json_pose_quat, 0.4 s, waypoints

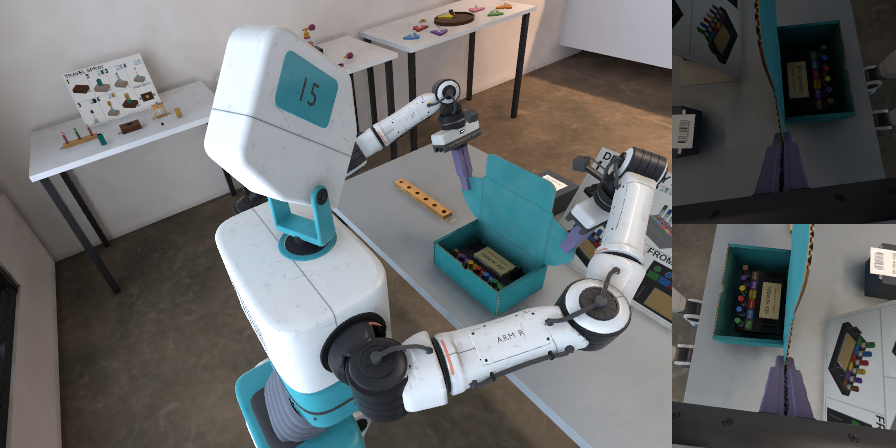R 615 -134 179, 3 35 -94, 100 -7 0, 2. L 618 183 179, 2 -35 -94, -100 -5 0, 2. Base. Camera -114 -547 875, 32 72 -61, 86 -50 -14
{"right": {"position": [0.615, -0.134, 0.179], "rotation": [0.119, -0.720, -0.671, -0.129], "gripper": 0.002}, "left": {"position": [0.618, 0.183, 0.179], "rotation": [0.121, 0.714, -0.677, 0.129], "gripper": 0.002}, "base": [0.000, 0.000, 0.000]}

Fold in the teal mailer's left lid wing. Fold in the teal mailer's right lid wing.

{"right": {"position": [0.600, -0.131, 0.179], "rotation": [0.100, -0.807, -0.563, -0.145], "gripper": 0.000}, "left": {"position": [0.602, 0.180, 0.179], "rotation": [0.102, 0.803, -0.571, 0.141], "gripper": 0.000}}
